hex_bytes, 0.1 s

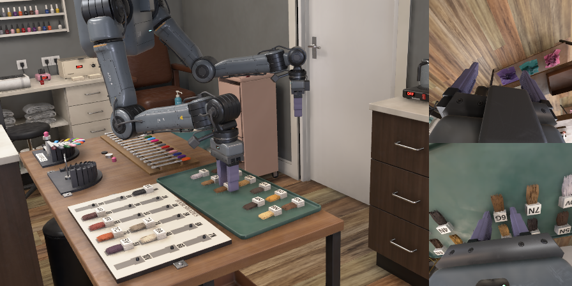R 5 493 1197, 0 100 0, -47 0 88, 41. L 294 456 1810, 0 100 0, -14 0 -99, 94. Base. Camera 511, -2 30 95, 100 7 0

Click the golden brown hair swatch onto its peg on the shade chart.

800800800800800800FD2800800800800800800000800800800
